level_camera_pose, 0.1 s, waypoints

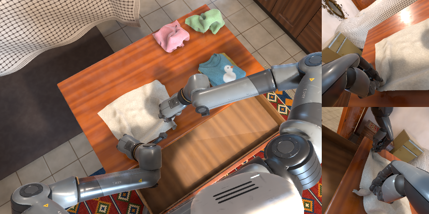R 29 1017 345, 0 100 1, -95 0 -32, 0, tips 14 52 119, 24 52 123, 6 57 125, -13 51 121. L -123 1030 227, 0 100 1, 85 1 -52, 0, tips 16 -47 120, 24 -58 125, 6 -57 124, -13 -53 121. Base. Camera 1834, -1 93 36, 100 1 0
R507754336500600501405500468000t500500500i500500500m500500500r500500500 L469758307500600501585501448000t500500500i500500500m500500500r500500500 B500500500

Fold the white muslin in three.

R508754336500600501405501469001t502484504i501507501m500502499r499507500 L469758307500600501584501446001t500512503i500499500m500498501r499494500
